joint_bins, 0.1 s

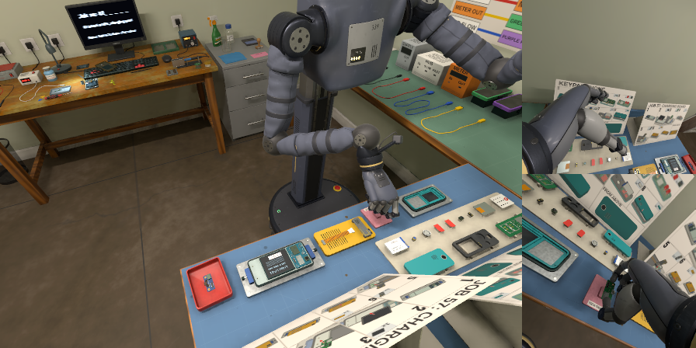R joints 3 13 -25 121 -5 -86 30, 451 -132 32, 0 0 -100, 100 -3 0, 20, tips 17 23 106, 17 70 107, 7 44 66, -10 42 59, -21 41 53. L joints 56 28 -24 103 -120 76 -109, 607 80 398, 5 -83 -55, -99 -10 5, 96, tips 15 12 123, 21 -106 124, 4 -106 125, -13 -107 122, -28 -104 102. Torso joints 723. Base. Camera 792 -621 680, -68 26 -69, 41 91 -5

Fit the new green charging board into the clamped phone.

129 128 128 129 128 126 128 13 128 128 128 128 128 128 128 128 128 128 128 128 128 128 128 128 128 128 128 128 128 128 255 128 128 128 128 128 128 128 128 128 128 128 128 128 128 128 128 128 128 128
